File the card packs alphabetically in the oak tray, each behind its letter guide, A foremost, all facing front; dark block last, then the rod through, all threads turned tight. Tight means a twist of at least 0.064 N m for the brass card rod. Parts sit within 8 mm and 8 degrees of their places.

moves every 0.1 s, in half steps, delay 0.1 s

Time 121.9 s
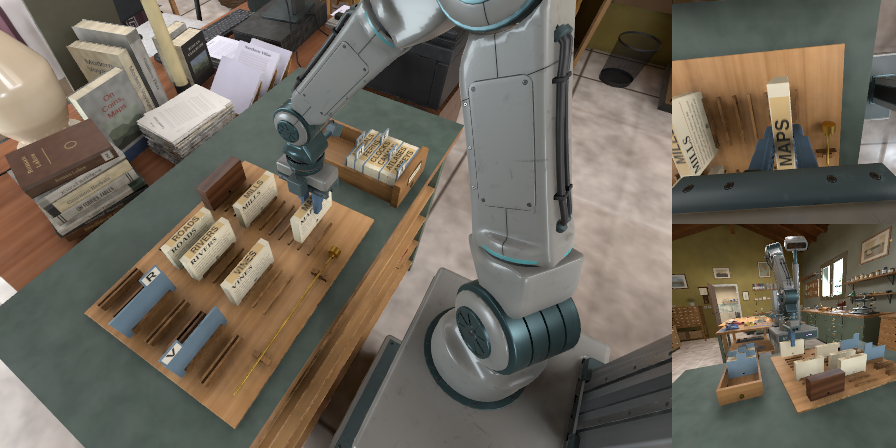C554 R489651375500600502586501449020e540530339

R498472610504502496500
R503476613506502497500
R515482611504502499500
R529488606504502499500
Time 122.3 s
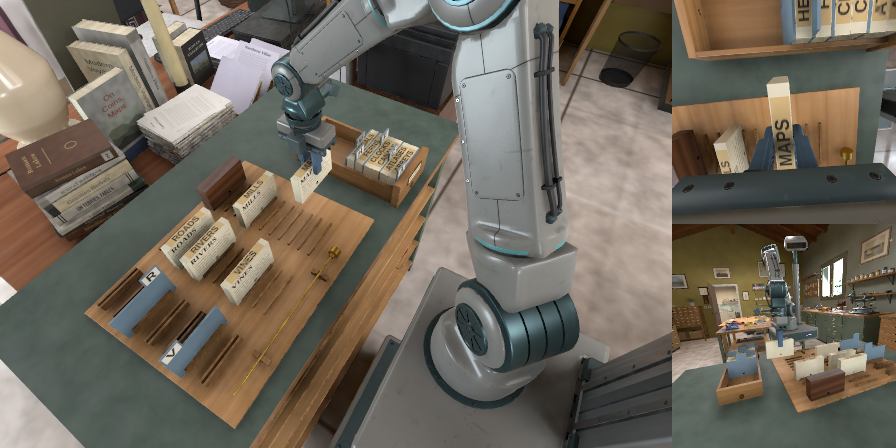C554 R489645398502600505585500448020e541534347

R545498603503502497500e519530548
R555502599504502499500e525530548
R559506595
R558506590504500499500
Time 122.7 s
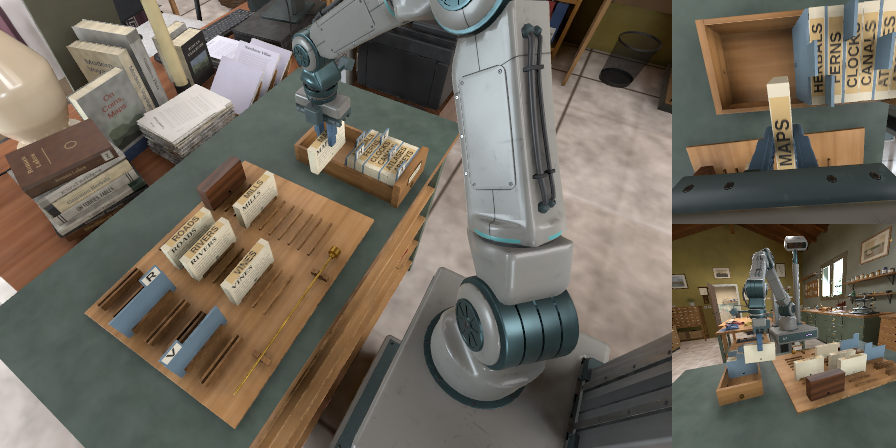C554 R498644419503600507584501446020e544540356

R550506576
R536504554501500499500
R521500532
hold
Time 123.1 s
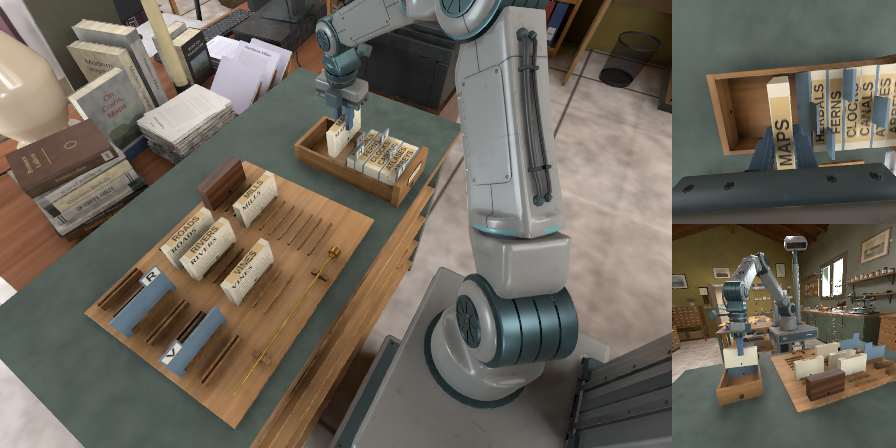C554 R508645433504600508584500446020e548546364

R501500501
hold
hold
R497510497
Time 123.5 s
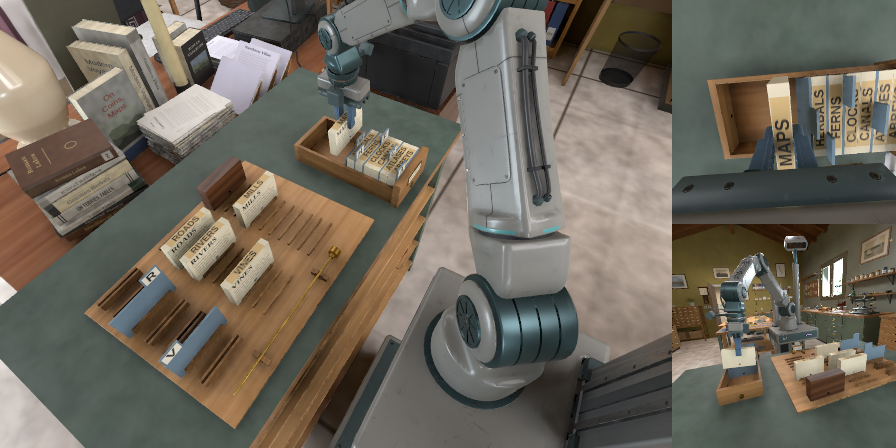C554 R508645434504600508584501446020e548546364

R496520493
R495526491503500500500
R497524494501500501500
R499528499497500503500
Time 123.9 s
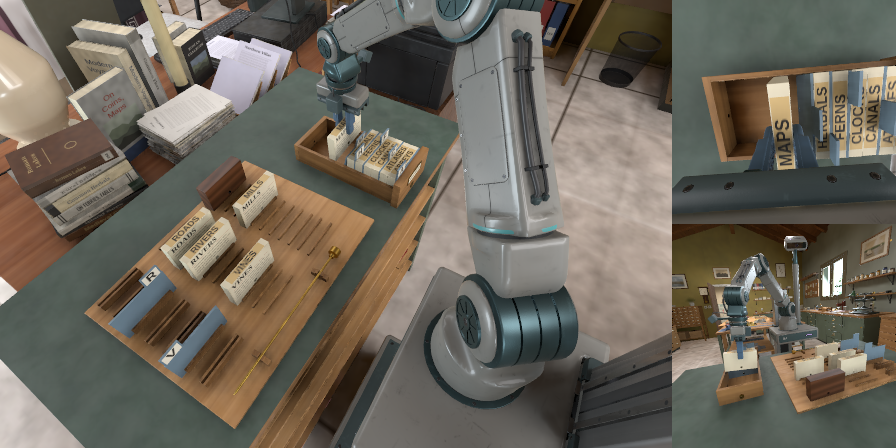C554 R507650433504600509584501446020e548547365

R501538501491500505500
R503544503490498507500
R506544500490500507500
R512530495493500504500
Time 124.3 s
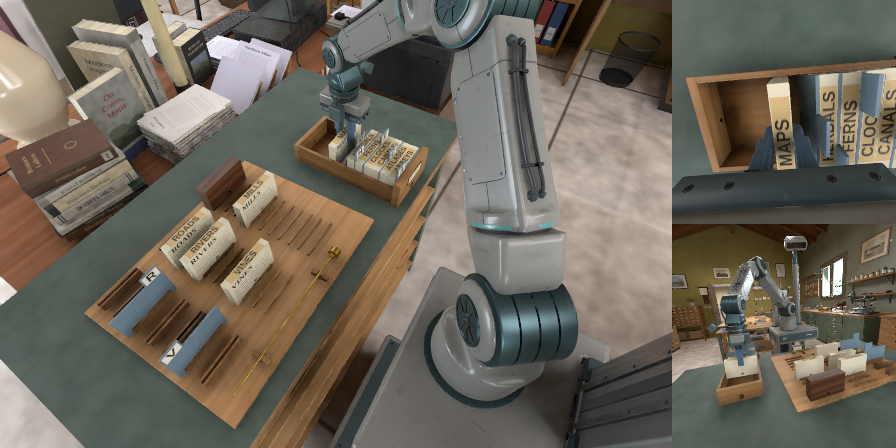C554 R508657434501600504585501447020e549551369

R516516491
R515504492
R507502496
R500504500
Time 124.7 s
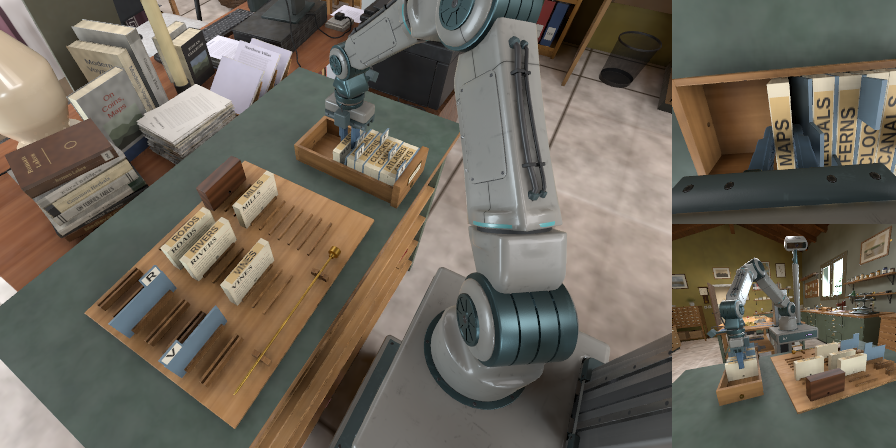C554 R510661432500600501585501447020e551553371

R497506503
hold
R499500501
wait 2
R500502500500500500510
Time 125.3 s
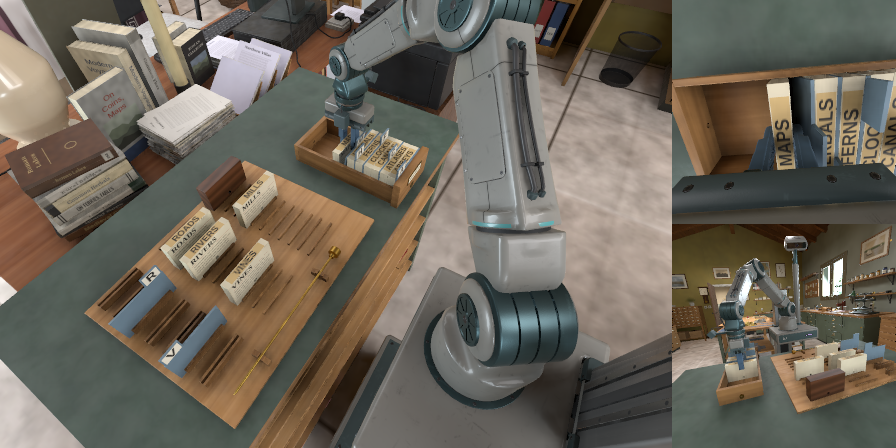C554 R510662433500600501585501447020e550554371

R500502500500500500505
hold
hold
R497488497
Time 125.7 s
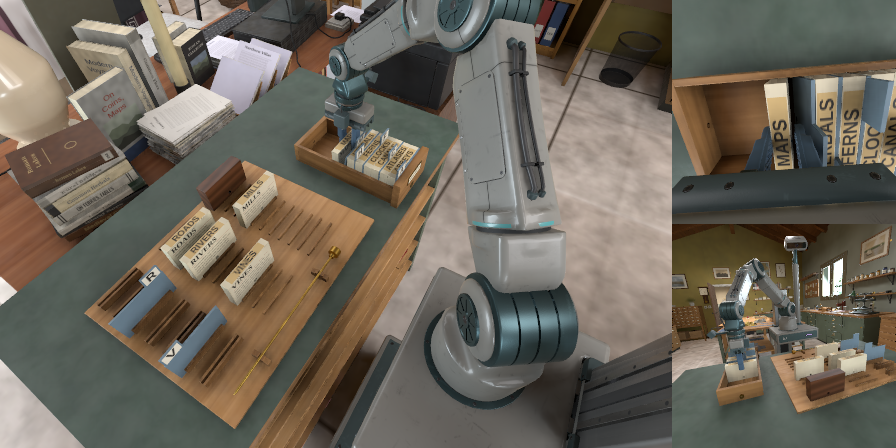C554 R510662433500600501585501447025e550554371

R493466490
R487436482
R481412474
R465416462
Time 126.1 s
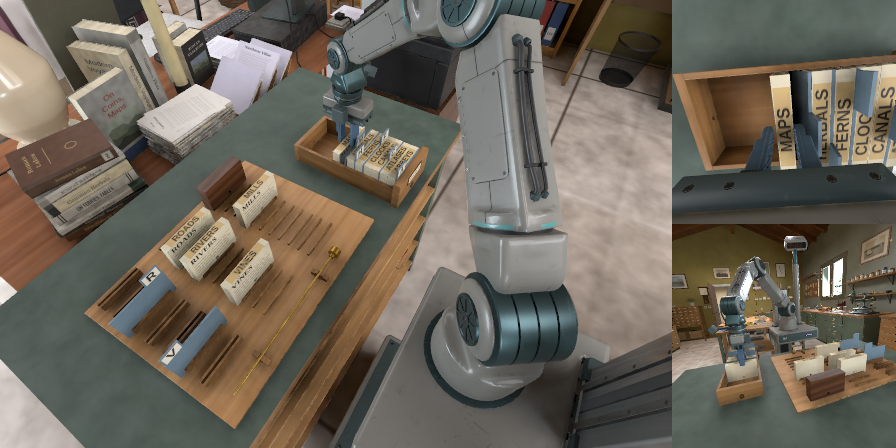C554 R509655431500600501585501447025e551550368

R437446446
R411478435500498500519
R403496432
R404502431
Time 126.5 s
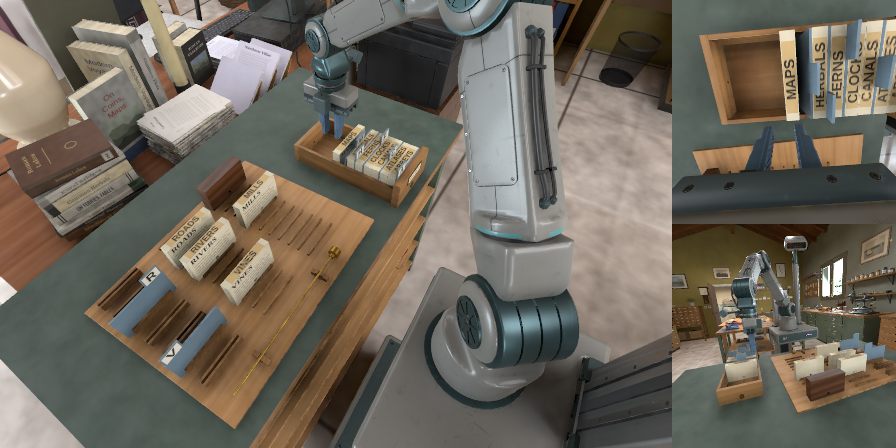C554 R497643420500600501585501447029e546542360

R404504431
R403506432500498500500
R403506432
R405506432499498501500
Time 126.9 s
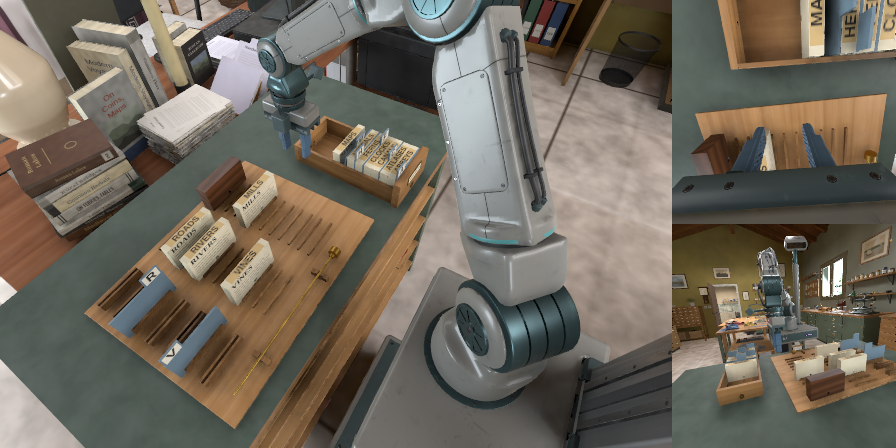C554 R477644406500600501585501448044e536542356

R408504435499498501500
R422502444
R442502458
R467502476
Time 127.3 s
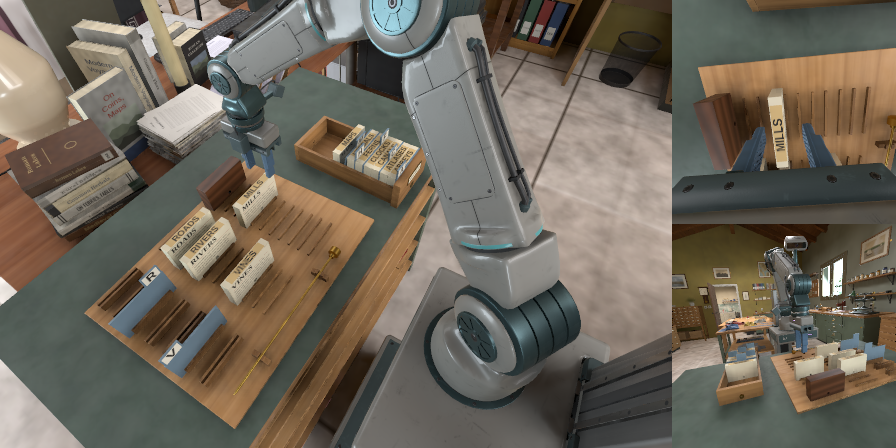C554 R459645392499600501586501449044e525544353

R486502491
hold
hold
R500518500
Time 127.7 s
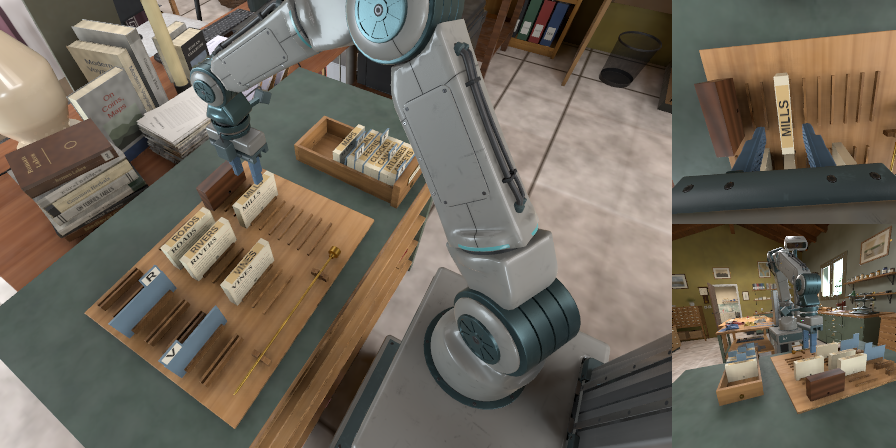C554 R454645389499600501586501449044e523544352

R500540500
R500560500
R500566500
R500556500
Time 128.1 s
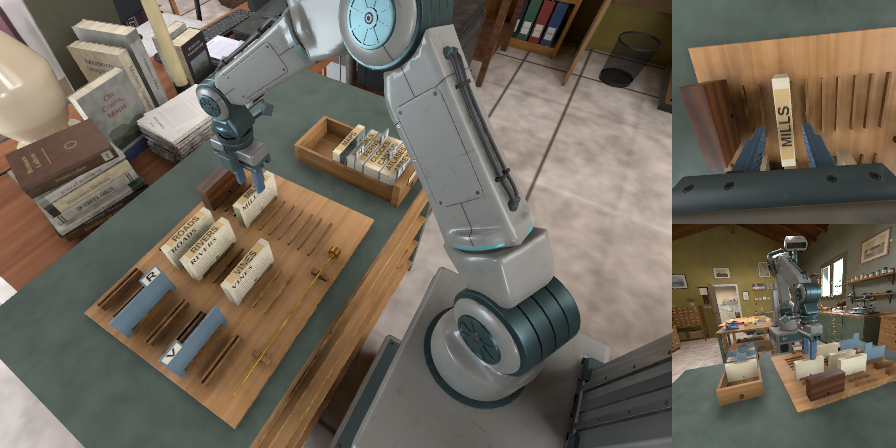C554 R454654389499600500586501449044e521547354

R503542500
R503522500
hold
hold
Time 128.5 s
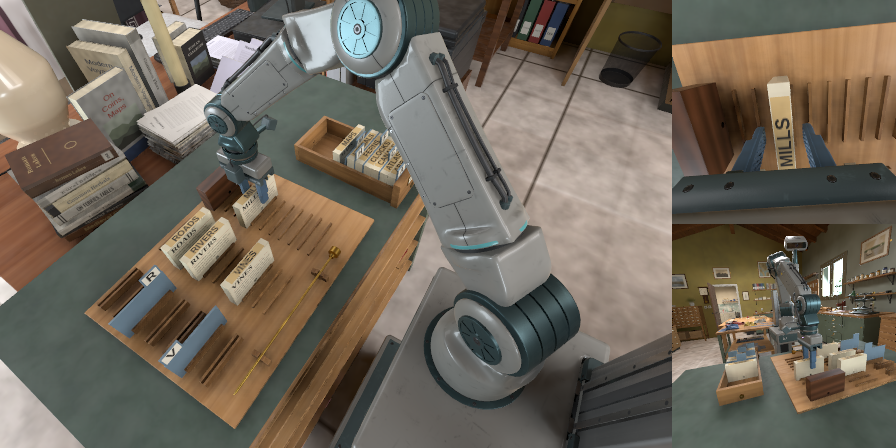C554 R455661389499600500586501449044e518551356

R499500499500500500460
R500500500500500500460
R500500500500500500460
R500500500500500500481
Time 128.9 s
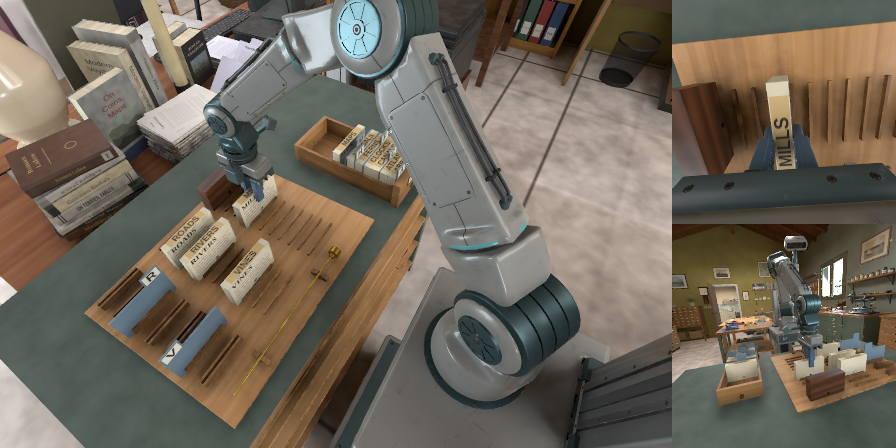C554 R455661389499600500586501449019e518551356

R500496500
R500478500
R503456503
R523444522
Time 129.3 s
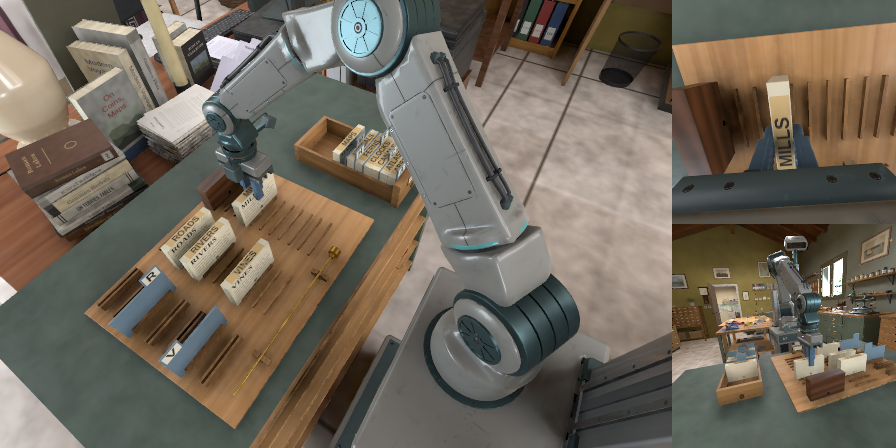C554 R454659389499600500586501449020e519550356

R546444545501500499500
R565456565503502497500
R575470573503502497500
R577478576503502497500
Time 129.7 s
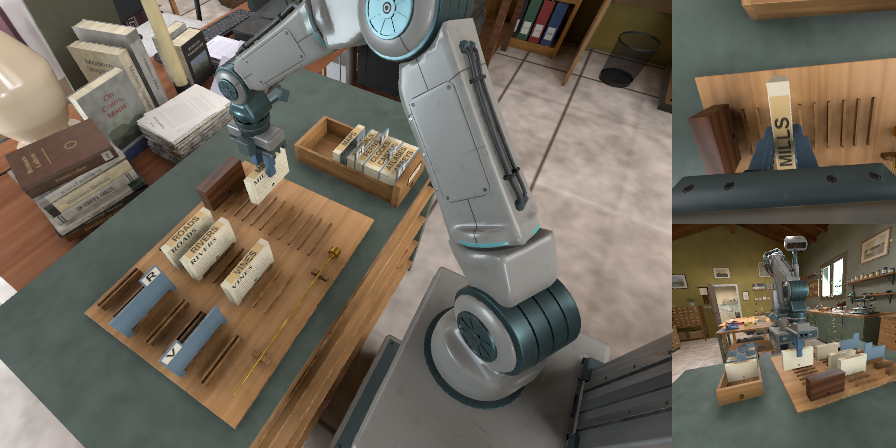C554 R464649399500600502586501448020e526546355

R579480577504502499500
R579482577506502497500
R579484577504502496500
R579490577504502496500
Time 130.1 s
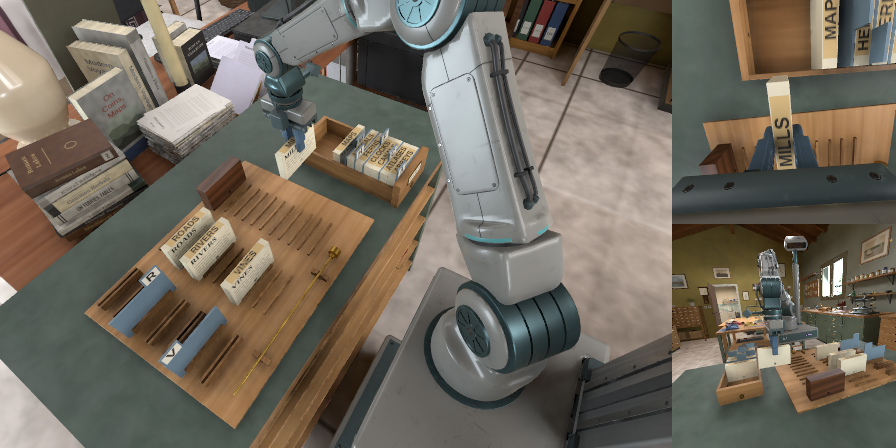C554 R480645415502600505585501447020e534545359

R579496577
R576504574504500499500e538520530
R571508568503500497500
R553506552503502497500
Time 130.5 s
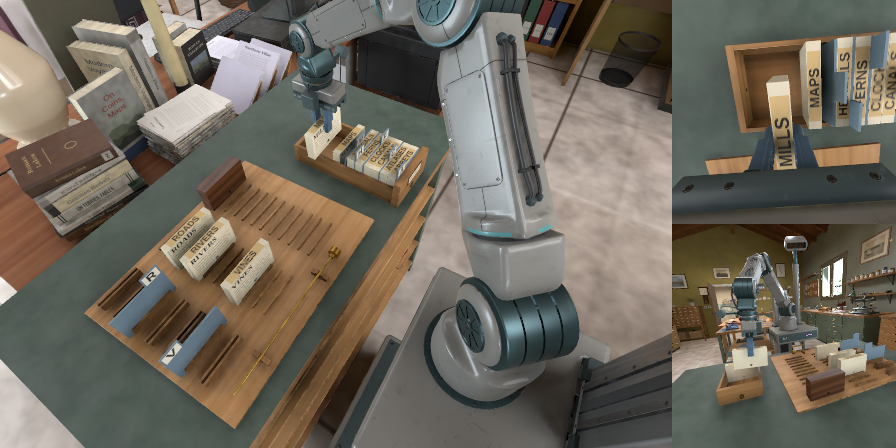C554 R496645431504600507585501447020e542547364

R534502534
R518500516
hold
hold
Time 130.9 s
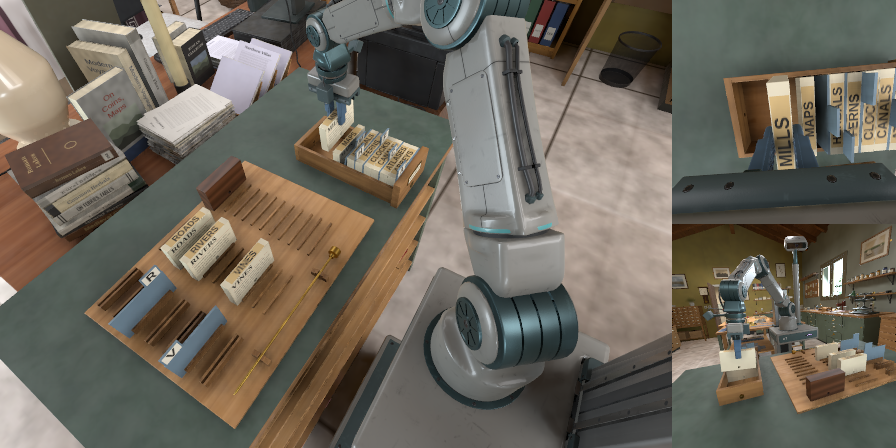C554 R503645438505600508584500446020e545550367

hold
R499500499
hold
R499506499
R496514496
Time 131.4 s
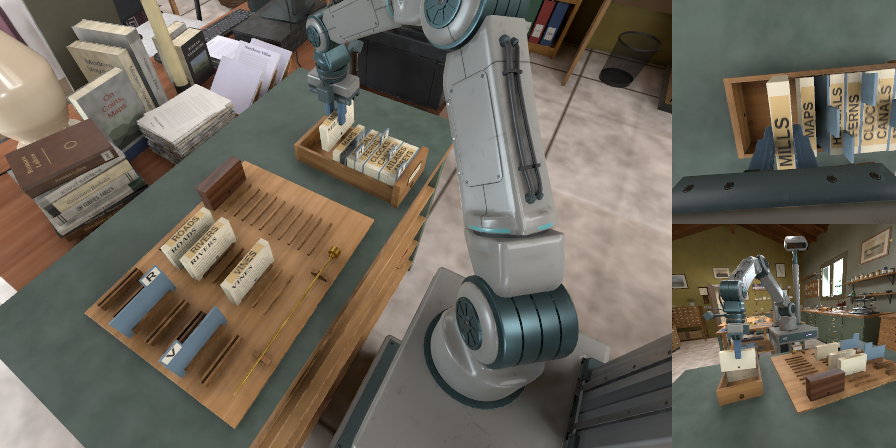C554 R502646437505600508584500446020e545550367

R495522491499498501500
R495524491
R497526497499500501500
R500532500496500504500
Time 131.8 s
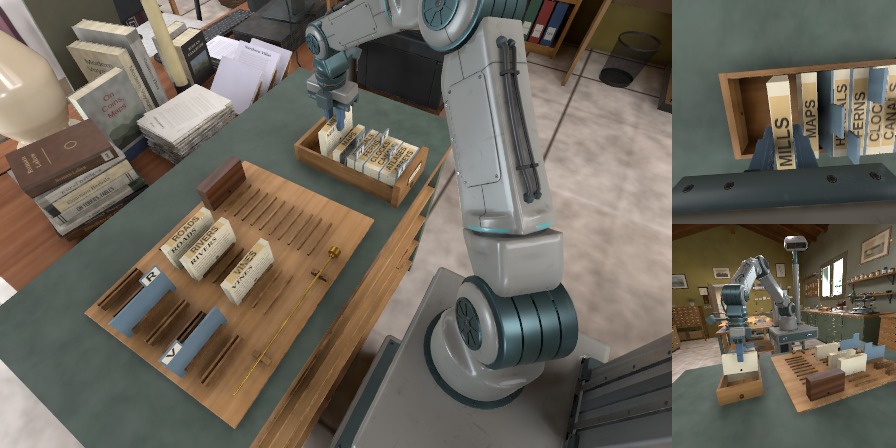C554 R502650436504600508585501447020e545551368

R501540501490500507500
R504546502488500508500
R512540495491500505500
R526524484496500504500
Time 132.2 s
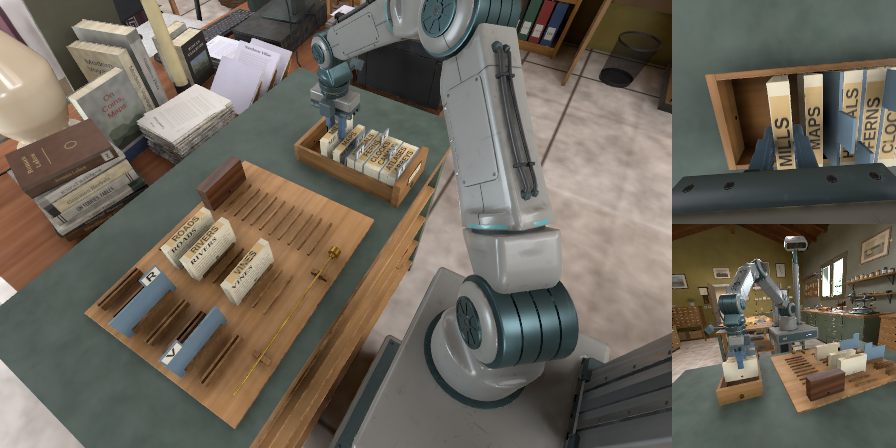C554 R502657437501600502585500447020e546556372

R531508480
R520502487
hold
R499504501
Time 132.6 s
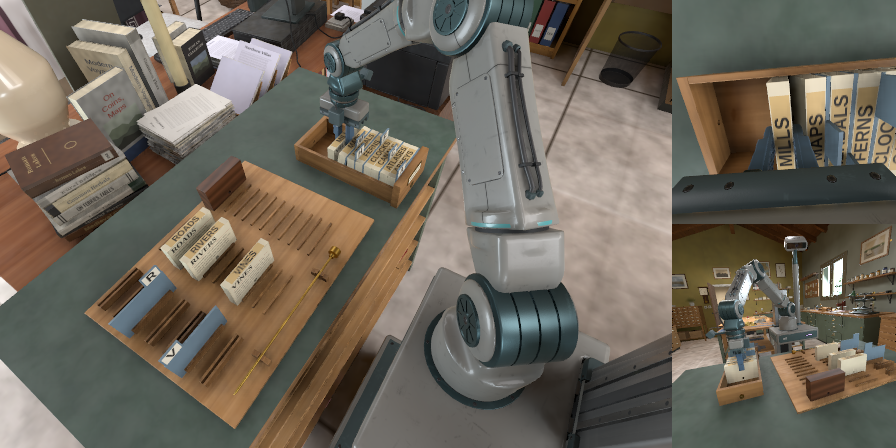C554 R507661434499600501585501447020e549555372

R497506503
hold
hold
hold
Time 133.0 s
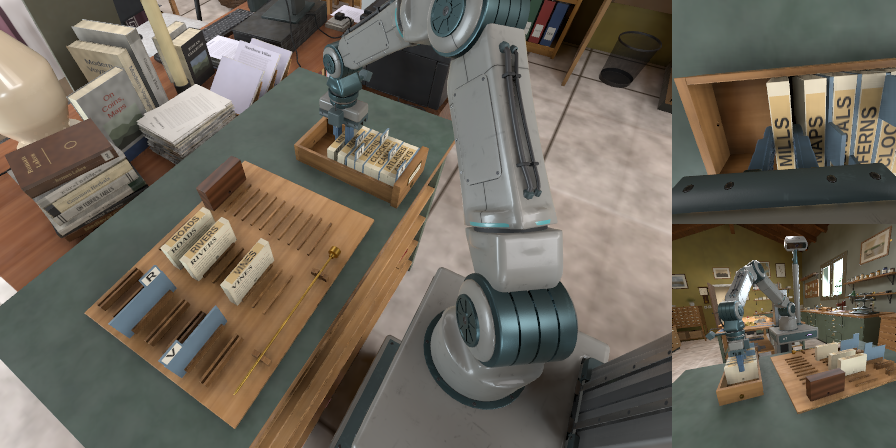C554 R506662435499600500585501447020e549556373

R500500497500500500510
R499500499500500500505
R500496497
R497478494
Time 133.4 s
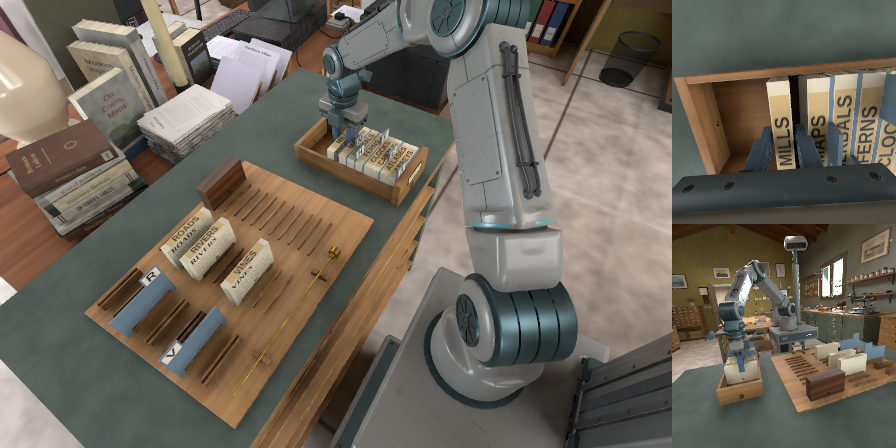C554 R506662434499600500585501447025e549556373

R492454488
R485424481
R479410471
R461424452
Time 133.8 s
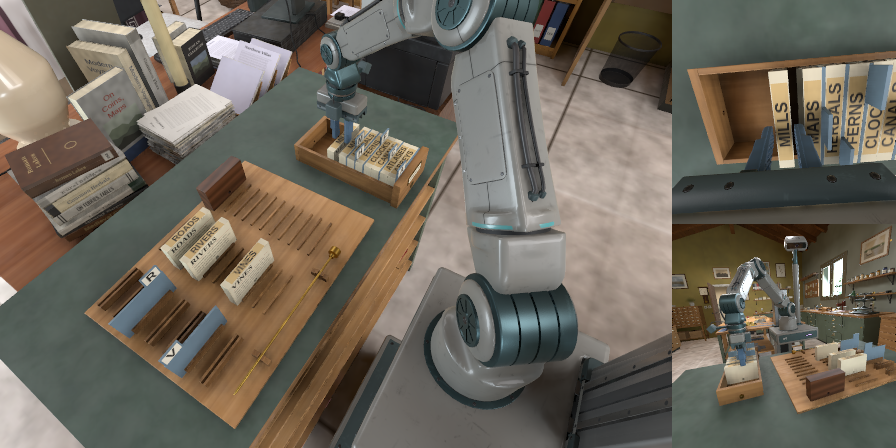C554 R505653432499600500585501447025e549551369

R441452432500500500511
R424478420
R420492416
R422498414
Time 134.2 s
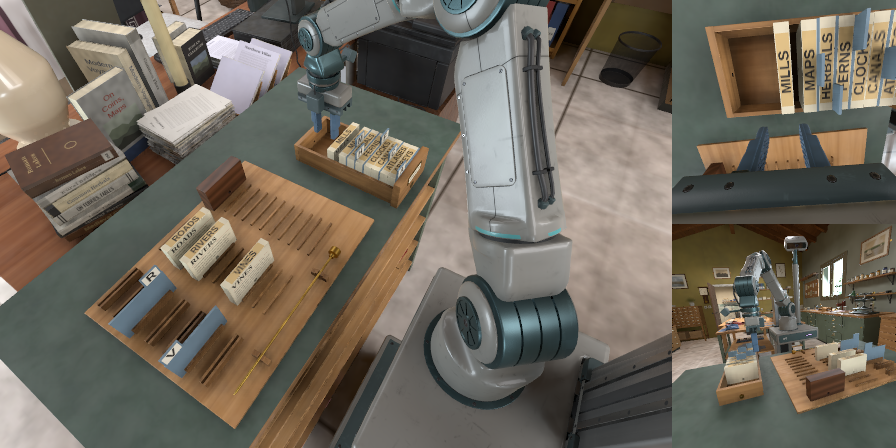C554 R494642419499600501585501447036e546543360

R423498416
R422496417500498500500
R420496416
R420498416
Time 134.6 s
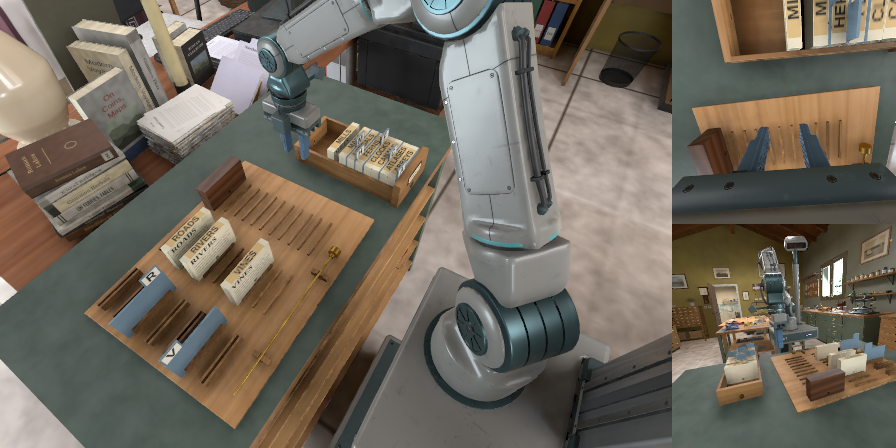C554 R478641402499600501585501447036e538539353

R422498417
R423498416
R423496416500498500500
R420496416
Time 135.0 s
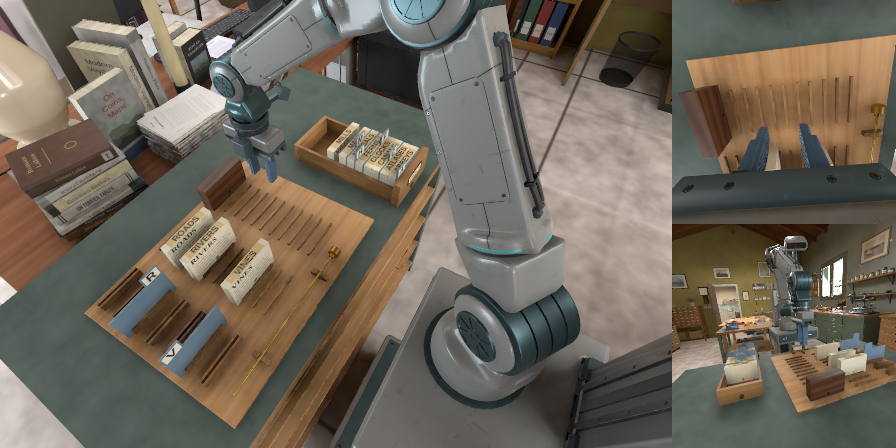C554 R462641384499600501585501447036e529538347

R420498416
R422500417
R422498417
R422496417
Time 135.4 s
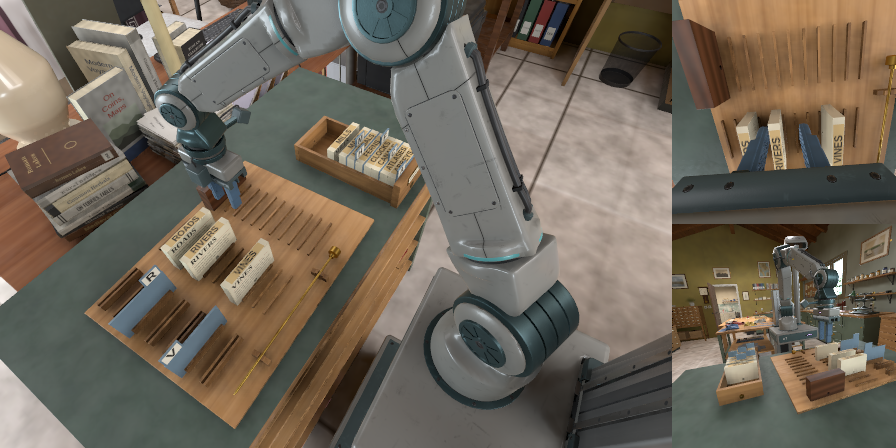C554 R446640366499600501585501448036e520539342

R420498416500498500500
R420498416
R422498417
R424496420
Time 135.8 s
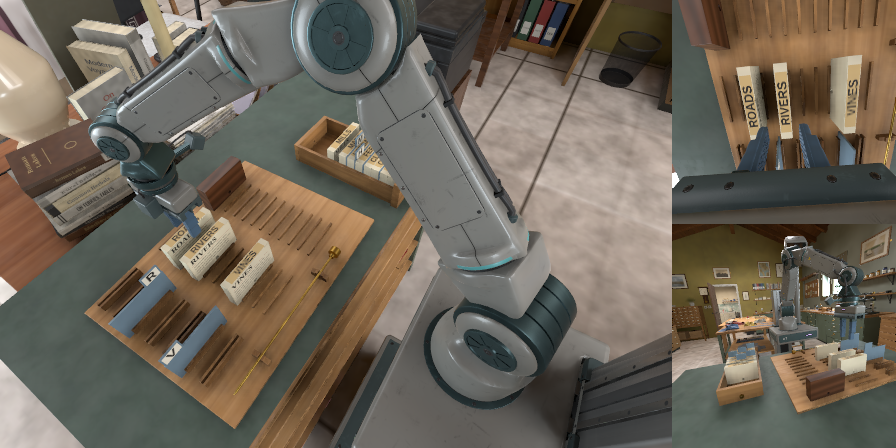C554 R430640349499600501586501449036e508543336

R431498425
R445498440
R462500459
R482500481
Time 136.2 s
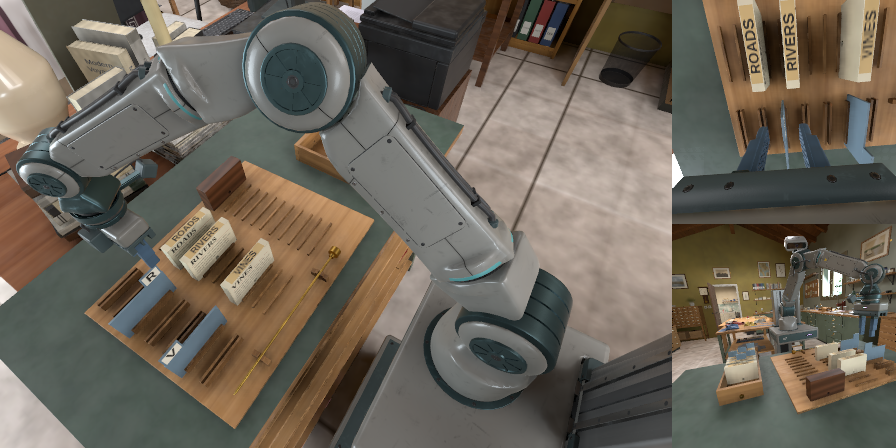C554 R416639333499600501586501449036e498548330

hold
hold
hold
hold
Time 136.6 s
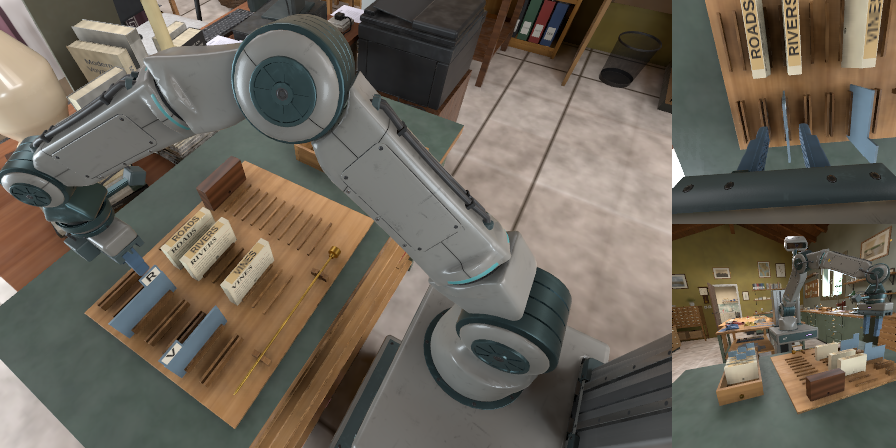C554 R414639331499600500586501449036e496549329

R500516500
R501534499501500501500e495508510
R504550499
R504554499500500503500
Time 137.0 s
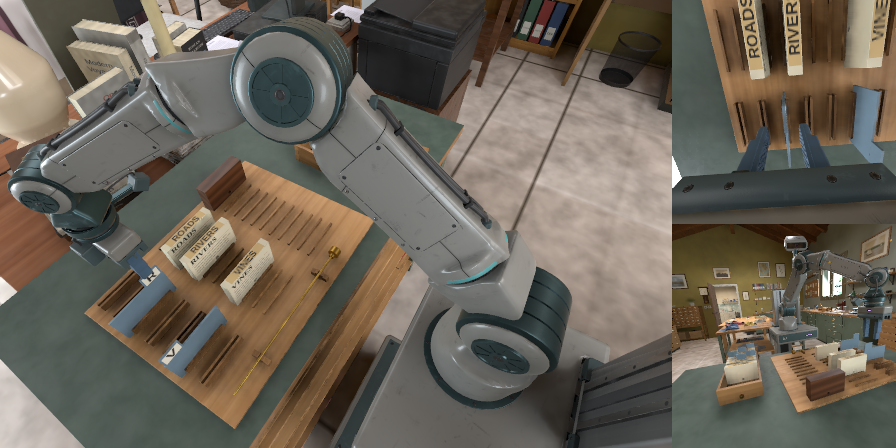C554 R414644330499600501586502449036e496550329

R501546499
R500534500
R500518500
hold
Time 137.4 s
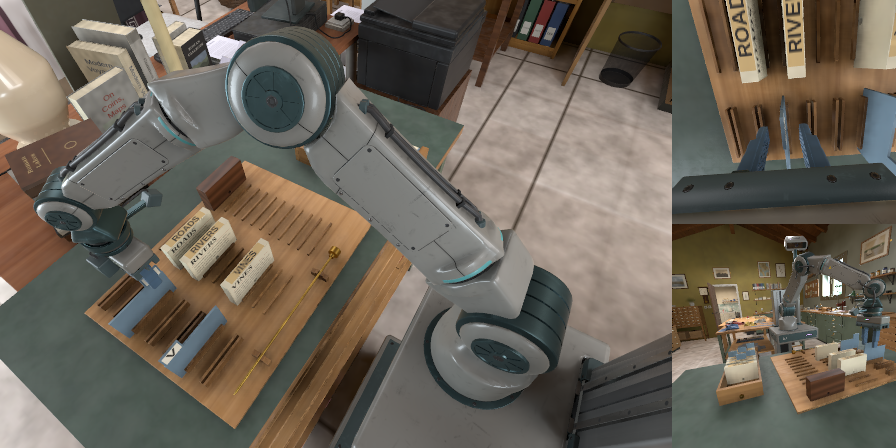C554 R414652330498600501586502448036e494553331

hold
R500500500500500500464
hold
hold
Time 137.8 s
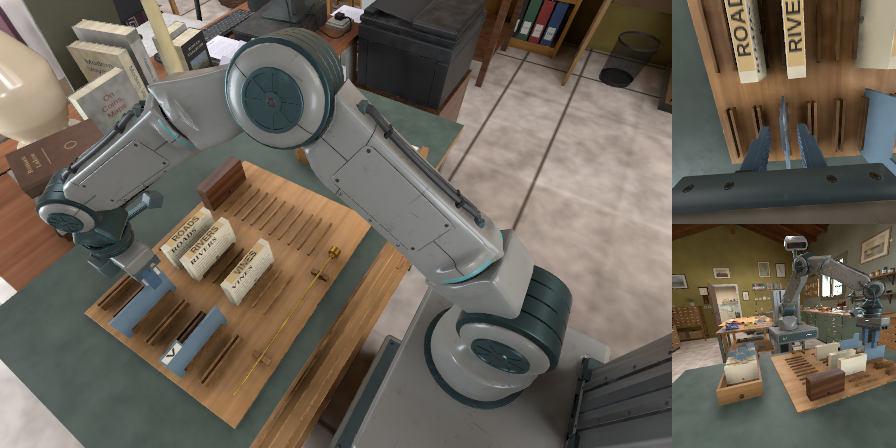C554 R414653330498600501586502448016e494553331

hold
R500496500
R500476500
R501450501
R504418504
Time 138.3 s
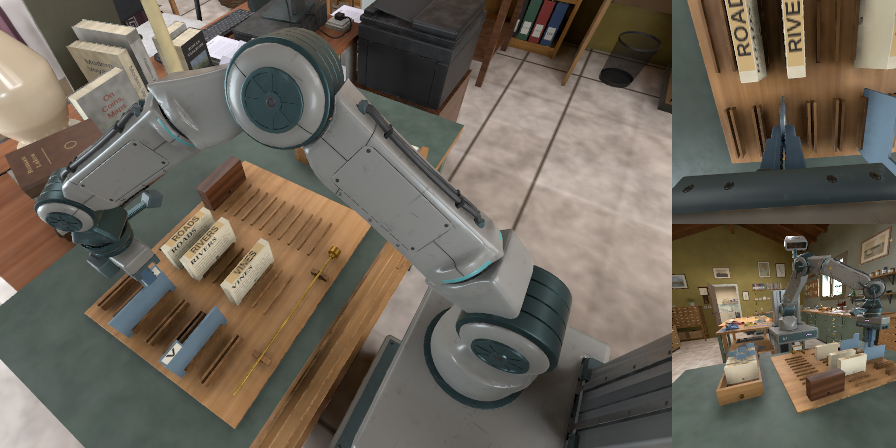C554 R414651330498600500586502449003e494553331

R509402513501502499500
R528404534
R548422556503502497500
R565446576504502496500
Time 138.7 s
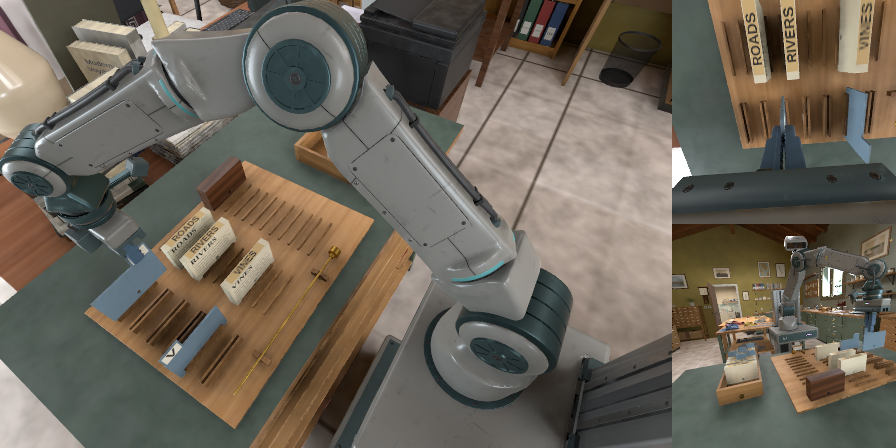C554 R417633333498600501585502448003e501545329

R573464585503502494500
R574478590503500494500
R575484591504500496500
R577494590503502497500
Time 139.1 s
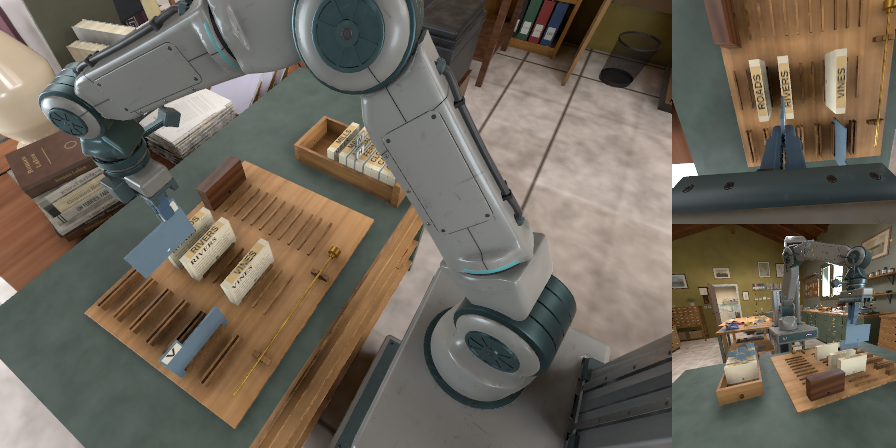C554 R431625350501600504585501447003e512538333

R577502590
R577510590501500499500
R577514590
R575514588
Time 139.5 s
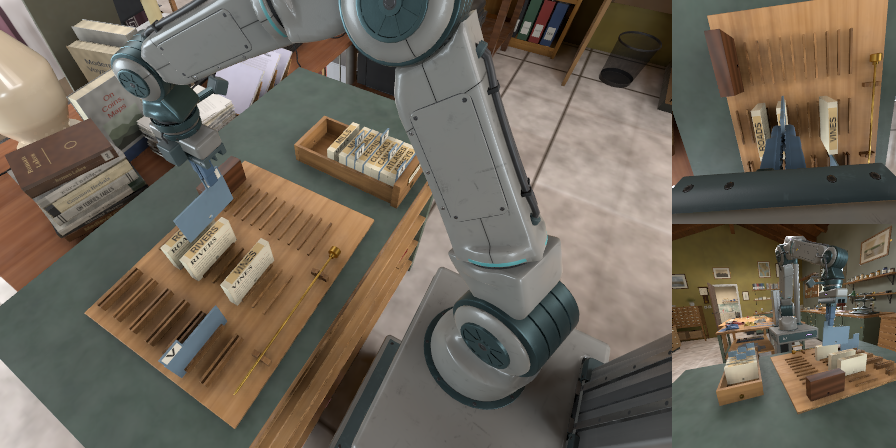C554 R446625369502600506585501447003e522535337

R574512590
R574512590501502499500
R575514588
R574514587
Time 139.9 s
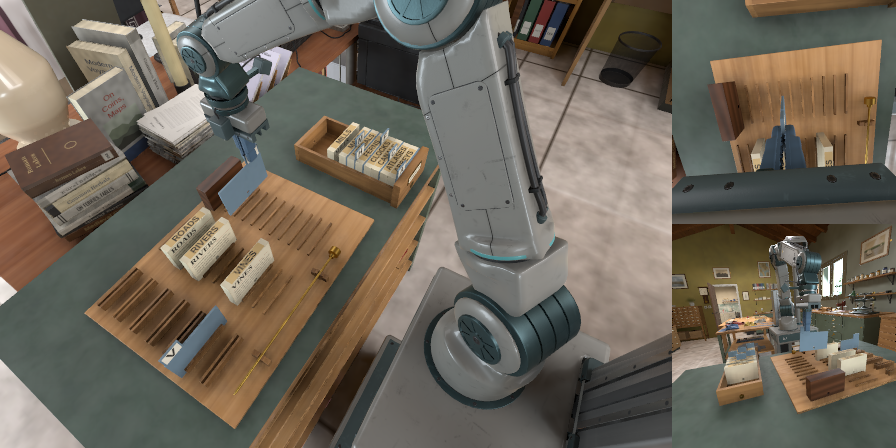C554 R461628388503600506585501447003e529535343

R575514588e535514538
R574514590
R574514590
R574514590501500499500
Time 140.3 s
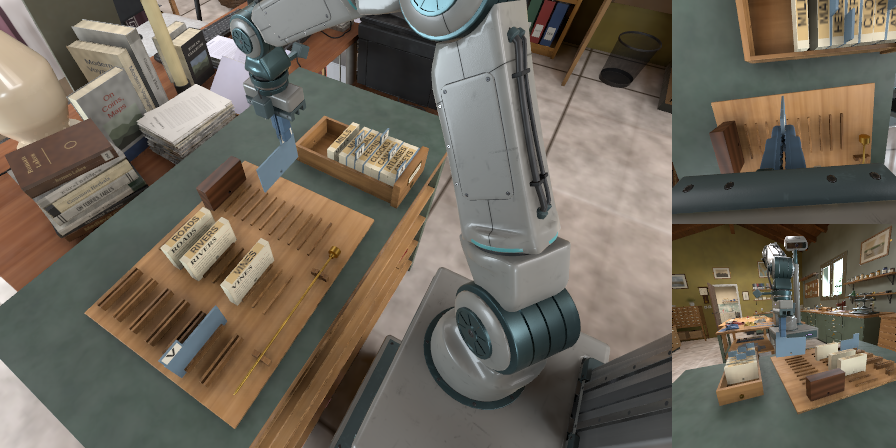C554 R477631406503600507584501446003e536537350

R575514588
R574514590
R573514588
R571514584
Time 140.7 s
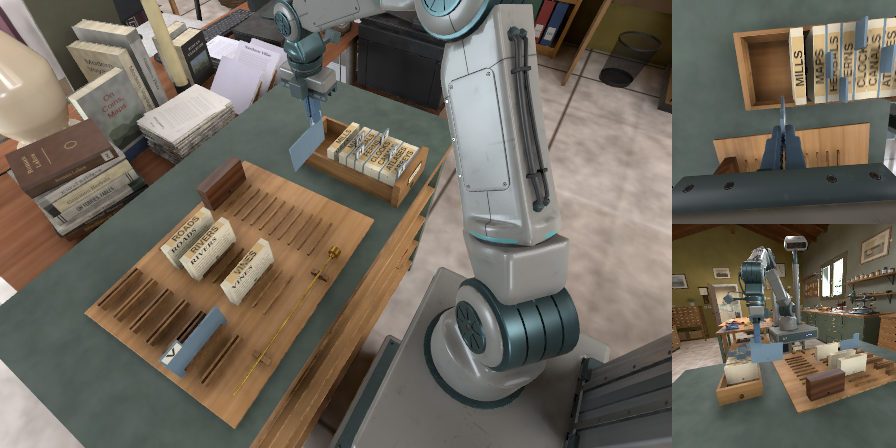C554 R492633425504600507584500446003e541542358

R567514579
R552510563503500500500
R536506543
R516502521
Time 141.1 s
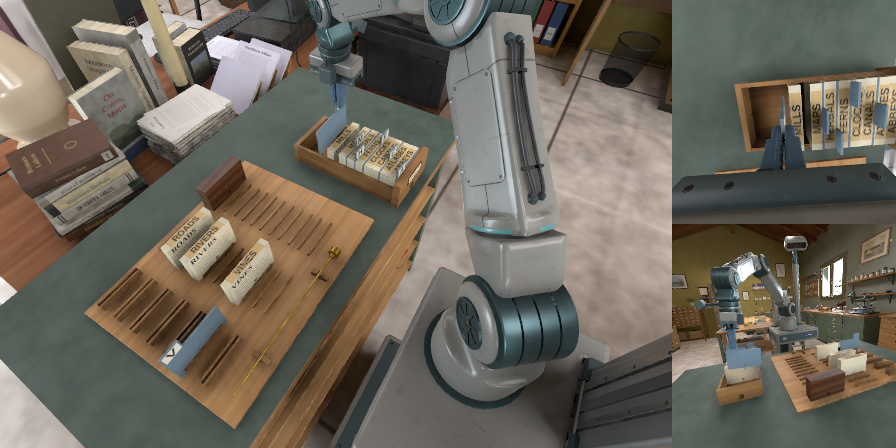C554 R505636442504600507584501446003e546549366

hold
R500500500
hold
R500500497
R499510496
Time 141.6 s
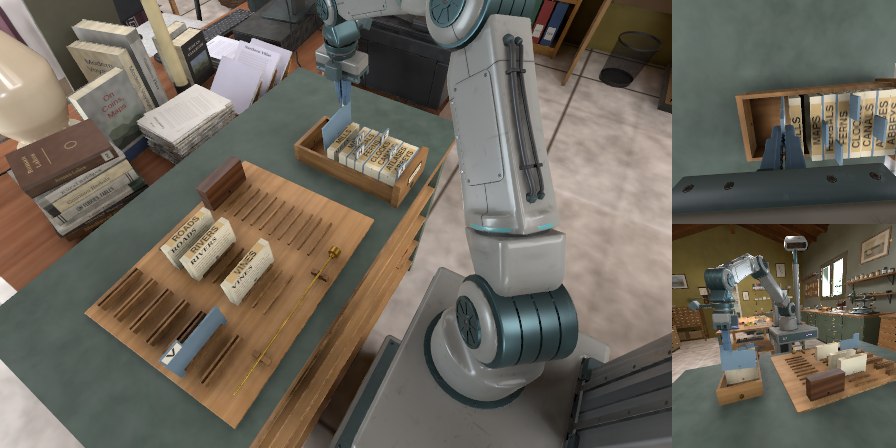C554 R507636444504600508584501446003e547550368

R497520494
R496524493
R496526496
R500532500496500501500
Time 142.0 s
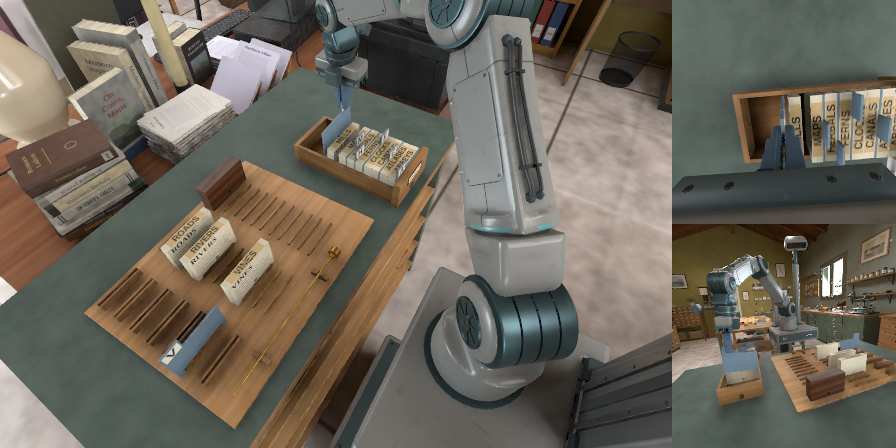C554 R507640443504600508584501446003e546550368

R504540504493502504500
R505548506488500505500
R508548503487500504500
R510534499490500501500
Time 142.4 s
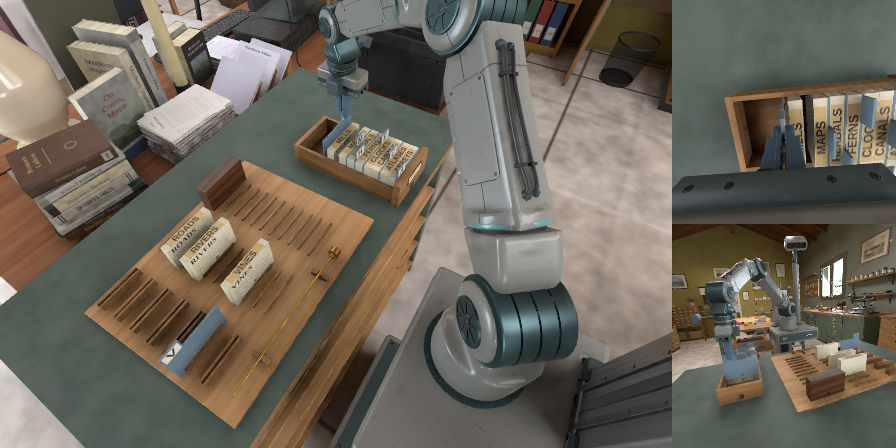C554 R507648444502600504584500446003e547555372

R513516494496500498500
R517502489
R519500488
R515500492500500500500
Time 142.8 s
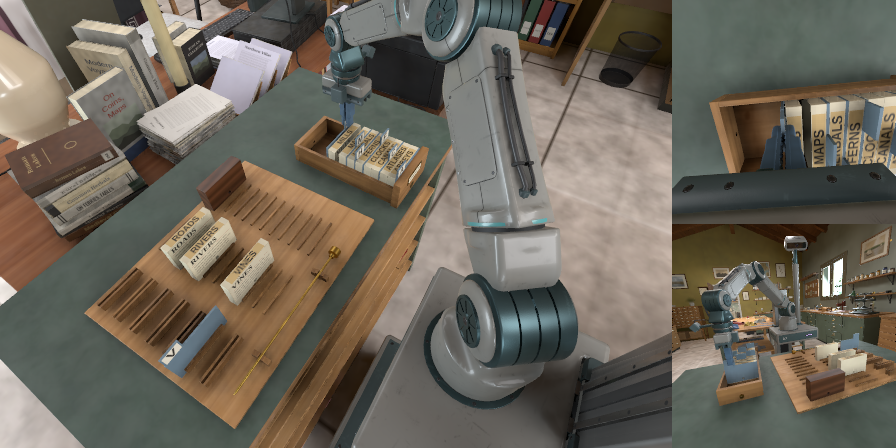C554 R510652443502600499584498446003e548558374

R507500496501500504500
R503500497508500512500
R501500499512500519500
R501502499512500519500
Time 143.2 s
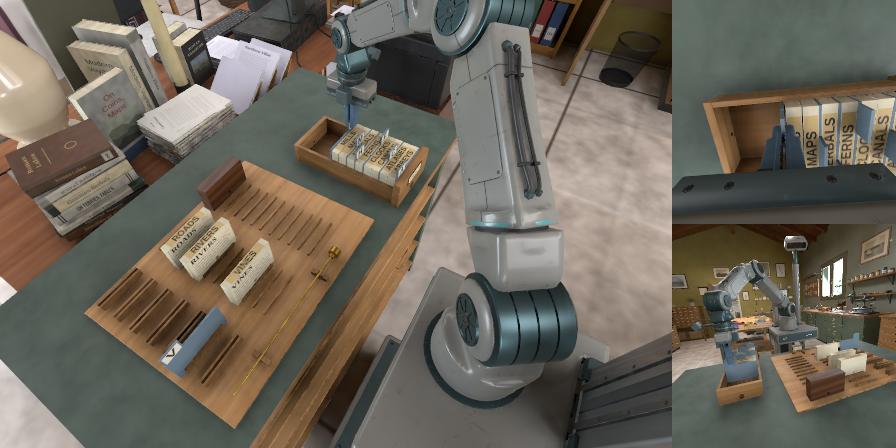C554 R512653442499600501584502446003e551555372

R500506500511500515500
hold
hold
hold
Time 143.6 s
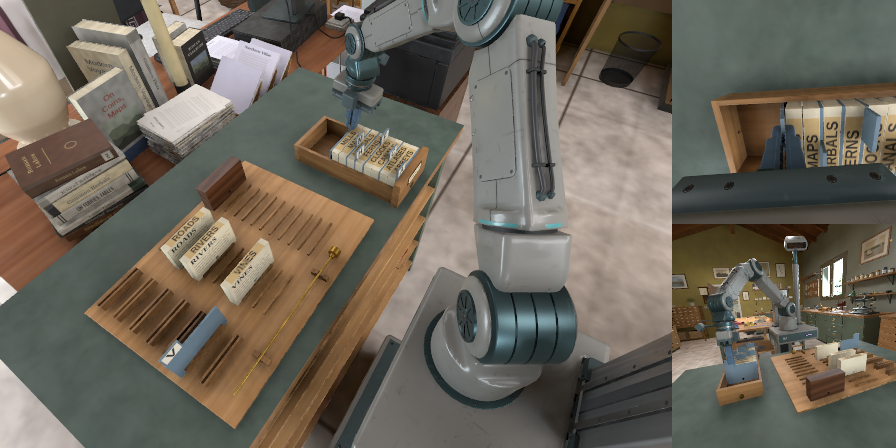C554 R512653442489599508583514447003e556552370

R499500499500500500519
hold
R500500500
hold
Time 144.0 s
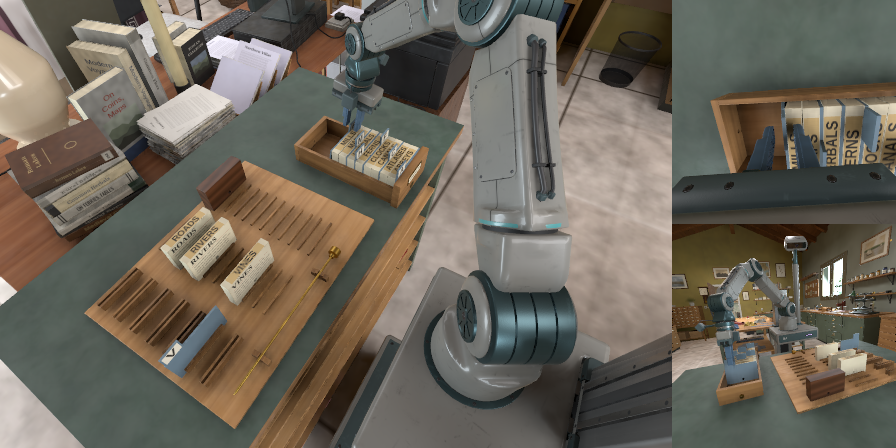C554 R512653442489599508583514447022e556552370

R500496500
R500478500
R496458496
R478446476
R458450454
